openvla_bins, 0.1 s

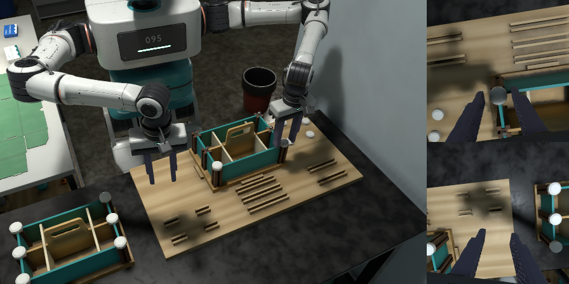R -132 91 974, -3 69 72, -98 11 -15, 44. L 226 -5 1190, -2 69 72, -90 30 -31, 48. Base. Camera 986, 2 -69 -72

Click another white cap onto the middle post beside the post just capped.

128 128 128 128 128 128 88 130 122 127 128 128 128 95 128 128 128
